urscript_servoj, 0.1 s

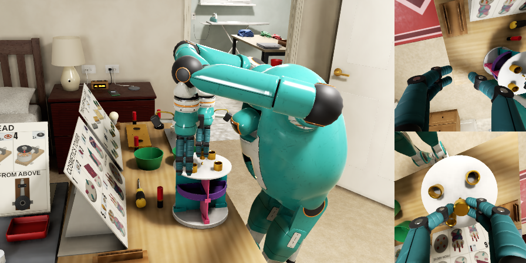R joints 123 16 -78 87 -73 83 -157, 347 160 1030, 1 4 -100, 31 95 4, 20, tips 0 -19 145, 12 18 146, -12 18 147. L joints 111 91 -82 96 -71 97 -74, 452 387 1100, 0 -1 -100, -23 -97 1, 29, tips 0 24 146, 12 -23 147, -12 -23 147. Torso joints 463. Base. Camera 627 1212 1524, -22 -90 -37, -97 23 3
servoj([2.1419, 0.2847, -1.3615, 1.5099, -1.2735, 1.4523, -2.7342]) # right
rq_move(215) # right
set_thumb([0.000, -0.019, 0.145]) # right
set_index([0.012, 0.018, 0.146]) # right
set_middle([-0.012, 0.018, 0.147]) # right
servoj([1.9376, 1.5938, -1.4276, 1.6731, -1.2306, 1.6998, -1.2910]) # left
rq_move(196) # left
set_thumb([0.000, 0.024, 0.146]) # left
set_index([0.012, -0.023, 0.147]) # left
set_middle([-0.012, -0.023, 0.147]) # left
set_torso([0.463])
set_base([0.000, 0.000, 0.0000])

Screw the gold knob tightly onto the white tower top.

servoj([2.1340, 0.2753, -1.3696, 1.5037, -1.2774, 1.4521, -2.7360]) # right
rq_move(245) # right
set_thumb([0.000, 0.009, 0.131]) # right
set_index([0.012, -0.004, 0.136]) # right
set_middle([-0.012, -0.006, 0.137]) # right
